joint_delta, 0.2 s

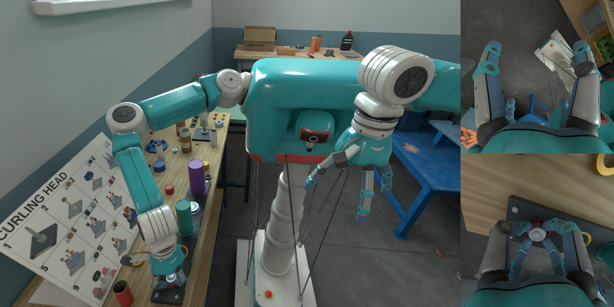R joints 54 69 -73 94 -98 68 65, 448 -397 34, 0 1 -100, -88 47 0, 30, tips 0 -22 123, 21 0 123, 0 21 123, -21 0 123. L joints 106 23 -66 78 -76 100 -10, 418 -22 355, 0 0 -100, 0 -100 0, 126, tips 0 73 123, 73 0 123, 0 -73 123, -73 0 123. Torso joints 528. Base. Camera 768 -230 663, -82 -4 -57, -6 100 2

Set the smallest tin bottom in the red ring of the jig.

R500501500501500500500515t500491500i510500500m500509500r491500500 B500500500
